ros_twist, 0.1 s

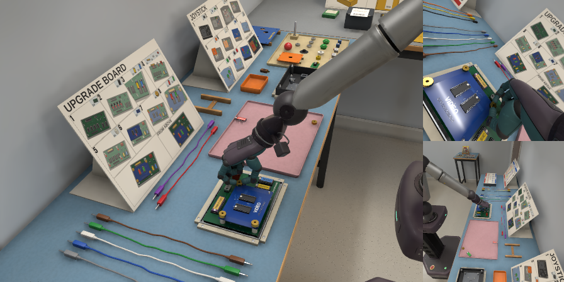R 523 140 30, -1 0 -100, 93 36 -1, 3, tips 17 33 106, 18 59 108, 7 44 64, -10 41 57, -21 40 52. Base. Camera 275 859 693, 33 -75 -57, -92 -39 -3

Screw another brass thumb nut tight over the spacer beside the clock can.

twist: {linear: {x: -0.004, y: -0.005, z: 0.006}, angular: {x: -0.01, y: 0.07, z: -0.73}}
gripper: {position: 0.000}
thumb: {thumb_x: 0.000, thumb_y: 0.000, thumb_z: 0.000}
index: {index_x: 0.000, index_y: 0.000, index_z: 0.000}
middle: {middle_x: 0.000, middle_y: 0.000, middle_z: 0.000}
ring: {ring_x: 0.000, ring_y: 0.000, ring_z: 0.000}
little: {little_x: 0.000, little_y: 0.000, little_z: 0.000}
cmd_vel: {linear: {x: 0.000, y: 0.000}, angular: {z: 0.00}}
